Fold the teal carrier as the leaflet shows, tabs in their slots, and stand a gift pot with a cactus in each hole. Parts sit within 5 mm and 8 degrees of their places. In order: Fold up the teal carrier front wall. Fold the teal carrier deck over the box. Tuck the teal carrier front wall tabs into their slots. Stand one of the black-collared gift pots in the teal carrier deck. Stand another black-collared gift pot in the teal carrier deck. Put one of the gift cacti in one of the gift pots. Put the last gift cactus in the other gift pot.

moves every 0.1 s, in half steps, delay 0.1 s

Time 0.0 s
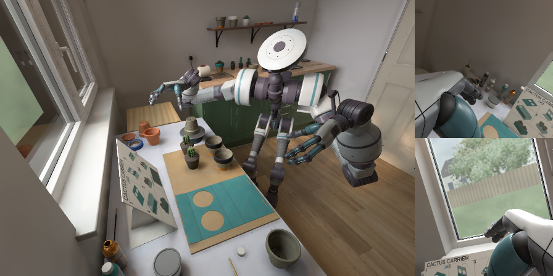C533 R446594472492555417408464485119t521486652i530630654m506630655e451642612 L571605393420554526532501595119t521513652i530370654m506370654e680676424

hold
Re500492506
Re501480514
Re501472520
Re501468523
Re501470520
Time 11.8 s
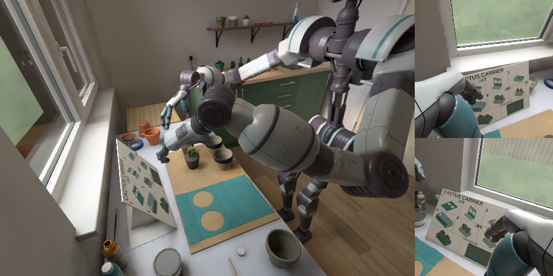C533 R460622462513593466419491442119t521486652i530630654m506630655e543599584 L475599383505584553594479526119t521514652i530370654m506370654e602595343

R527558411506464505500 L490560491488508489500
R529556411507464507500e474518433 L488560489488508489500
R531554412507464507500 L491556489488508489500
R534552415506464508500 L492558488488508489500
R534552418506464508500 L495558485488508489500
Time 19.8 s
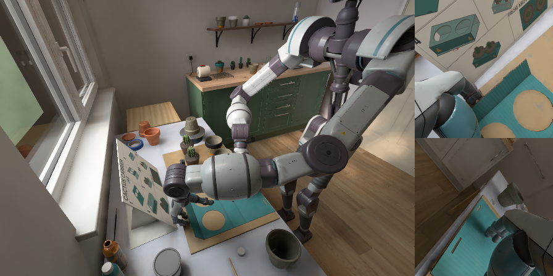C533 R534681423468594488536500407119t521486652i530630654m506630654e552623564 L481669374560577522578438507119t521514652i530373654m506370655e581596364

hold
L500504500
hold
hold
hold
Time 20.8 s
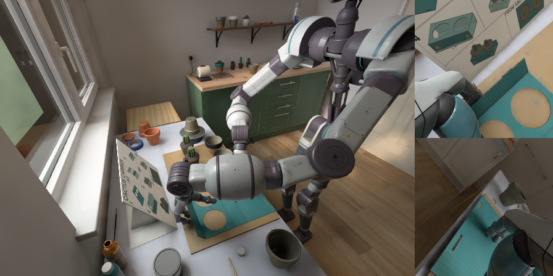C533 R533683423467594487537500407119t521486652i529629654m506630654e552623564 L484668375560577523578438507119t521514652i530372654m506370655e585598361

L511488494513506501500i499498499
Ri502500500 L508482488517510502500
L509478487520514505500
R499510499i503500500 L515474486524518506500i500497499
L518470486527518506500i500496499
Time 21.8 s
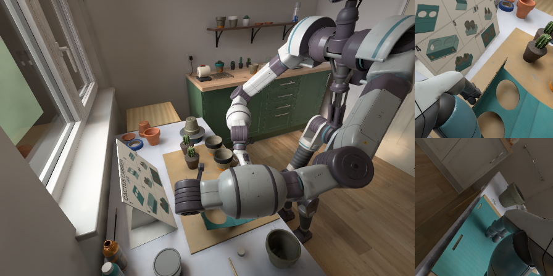C533 R533683423468594485538498407119t521486652i529630653m506630654e553623565 L493655370558573535580454462119t521514652i529367652m506370655e593599354

L525476493530522511500i501503501
Ri503498501 L527476494530522511500i501503501
Ri503497501 L528478496530522511500
L531480498532522513500
Ri502495501 L534480504529520513500
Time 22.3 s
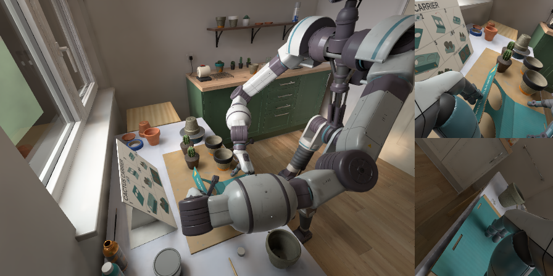C533 R533683423469594485537498407119t521486652i530631653m506630654e553623565 L500648369557570543575479437119t521514652i530371654m506370655e595601353

Ri502492503 L543478509526520513500i501501500
Ri502489504 L552476514523518513500
Ri502488504 L559476518520516510500i501500500e552530485
Ri502489503 L565478521518514510500i501498499e558530480
Ri502489502 L563482522516514509500e557522479
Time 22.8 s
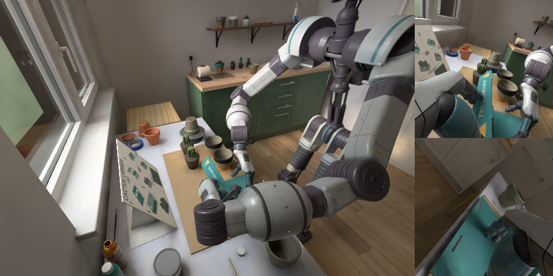C533 R534683422469594485537498407119t521486652i530628654m506630654e553623564 L514640373554568550564506424119t521514652i531374655m506368655e608609349

Ri502489502 L558488523515516508500i500496499e547512478
L545492522512514505500i500495498m499502500e533508484
Ri502487503 L535496518507512504500i500495498
L528498514502508504500i500495498m499502500
Ri502485504 L523500513499506507500
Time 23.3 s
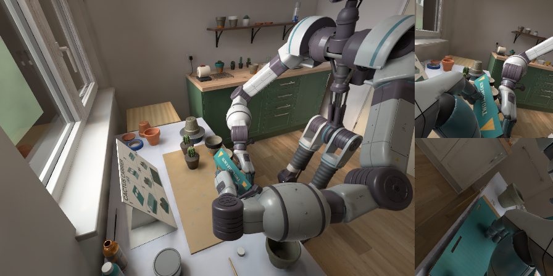C533 R534683422469594485537498407119t521486652i530627654m506630654e553623564 L525637377553568551556517419119t521514652i531373654m506369654e617612346

Ri501484504 L519506509495504512500i500496498
Ri501485503 L513510506491502516500i499498499
L513512506488502519500
R497508506 L513514506486502522500i499497499m500502501
R505484512i502487503 L513514506484502521500
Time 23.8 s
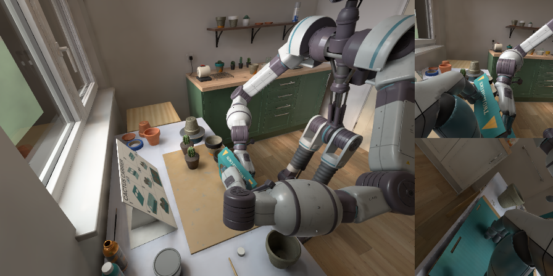C533 R534683422469594485537498407119t521486652i529625655m506630654e553623564 L529638379542578546551521417119t521514652i530373654m506369654e625614344

R515452522i502487503 L515516508485502519500i500496498m499503501
R522420533504500501500i501501500 L518518510487502515500m498505501
R525404541504500498500i499514497 L522518512486502512500m498505502
R524400548504500496500i499516496 L523516513486502509500i499498499
R518404554504500496500 L523520513486502506500m498505502
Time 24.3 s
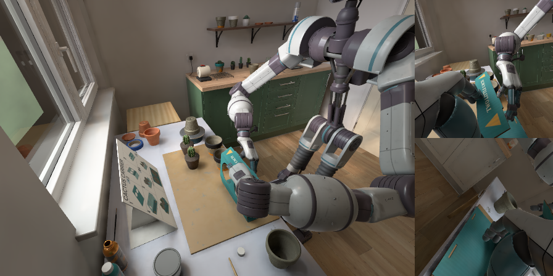C533 R539666430468594488537500407119t521486652i531623655m506630654e551619571 L532639380528588539546523414119t521514652i531371654m507368654e635616341

R504414568505500491500i499504499 L523524510486502506500m497505501
R487426580506500487500 L525526511485502505500i499497499
R465444590508500483500 L523526513485502505500i499497499m496507502
R450462595507500480500 L523524513485500505500m496507502
R432472590509502475500 L525522511483500507500i500499500m496507502
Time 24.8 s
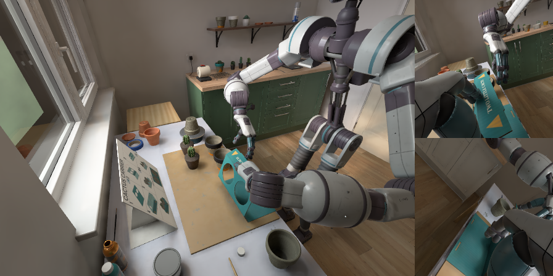C533 R536646453479598492537501407119t521486652i530630654m506630654e548600591 L539643383518593531543521412119t521514652i529368653m506368654e646617339

R422476578511502473500 L525520511482500508500i501501501
R407482543514502467500 L526520510482502511500m498507501
R397490510517500464500 L529522510481502515500m499506501
R393496479515500462500 L532526513478500518500m501504501
R398498467515500465500 L536528514477500522500i499500500
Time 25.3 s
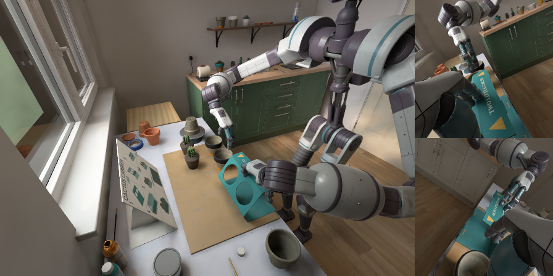C533 R516642463505600502537501407119t522486652i530629654m506630654e543593590 L545646385507598518540514409119t521514652i531370653m503374655e655617337

R416500470513500471500 L538532515479500524500m502500500
R437500478512502478500 L538532515481500524500i498501500
R465500488 L533528514484498523500m502499499
R487500494503500497500 L527526511487498521500m502498499
L522520509489500515500i499502501
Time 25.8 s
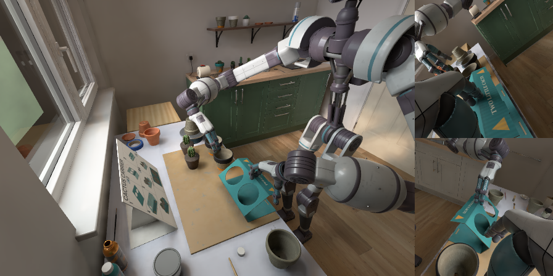C533 R500642458525596511537501407119t521486652i530629654m506630654e532594569 L553654388484599501538507408119t521514652i530369653m505372655e676615336

L515518508492500509500m502498500
Li499503501m502498500
L501506501499500501500
Lm501498500
hold
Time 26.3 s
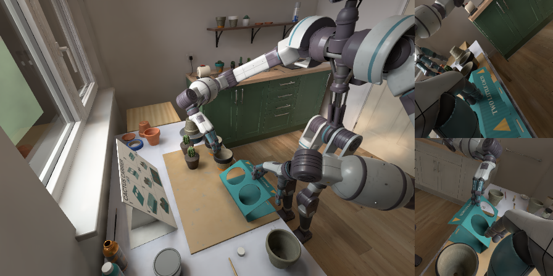C533 R500642458525596511537501407119t521486652i530630654m506630654e532594569 L555656389480598498538506408119t521514652i530370654m506371655e680615336

R500502494501500499500
R493508469504500490500e482500457 Lm500499500
R483516439509500478500 L499504499499500499500
R477526412511500470500 Li500501500
R479532398515502465500
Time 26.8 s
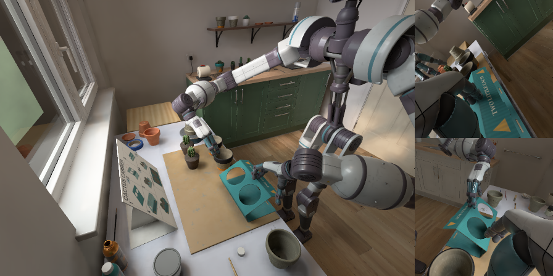C533 R498644450535593514537500407119t521486652i530629654m506630654e528595560 L555656389480598497538505408119t521514652i529371654m506369655e680615336

R490536391517506467500
R503540389518508468500
R513544393517510469500e502504351 Li500503501m500501500
R522548398515512471500e513502361
R531556420513510477500e521510393 Li500504501m500501500
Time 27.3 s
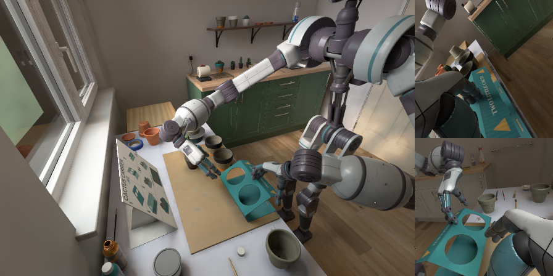C533 R500654420566572523530503405119t521486652i530629654m506630654e526598512 L555656389480598497538505408119t521514652i529371653m506369654e680615336

R544564445512508484500 Li500505501
R550562480508506491500 Li500506502
R545548503 Li500508502
R527538511 Li500508502
R515530508 Li500504501
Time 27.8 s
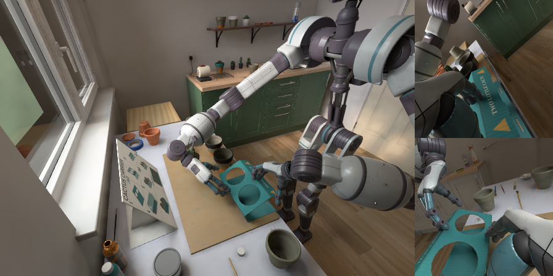C533 R511668414572565525527507404119t521486652i530629654m506630654e531605506 L555656389480598498538506408119t521514652i530377655m506369654e680615336

R507524501 Li500503501
R507520501 L501504499
R509512502499500501500 L509508505497498503500
R512504505499498504500 L518512513495498506500
R516502506500498506500 L525516520493498507500i500504501
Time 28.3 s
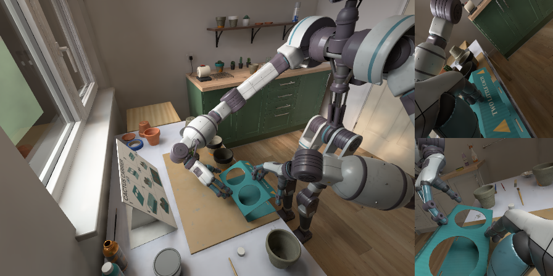C533 R512671414572565524527505404119t521486652i530630654m506630654e532607507 L556657390479598497538505408119t521514652i530379656m506369654e681615336

R516500506500500506500i499500500 L525514520492498509500
R514502505500500506500 L526516518492500509500
R514502505500498506500 L525516520492500509500i500491498
R514502505502498507500 L525518520493498507500i500489497
R514502505 L528518520493498507500
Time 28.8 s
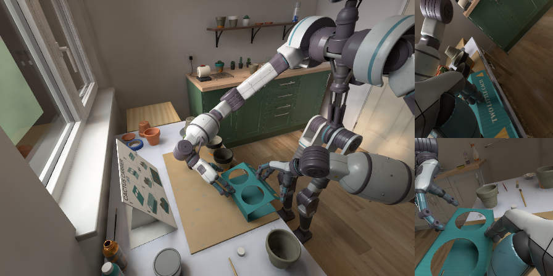C533 R515670416568569523527505404119t521486652i531630654m506630654e533609514 L563661395471595490539502408119t521514652i530376655m506370654e690614338

R516502506503500506500i498500500 L531520517i500497499
R514500505502500504500e497498524 L535522515
R510500504502498504500 L532530513
R504502501 L529536510
L525540509
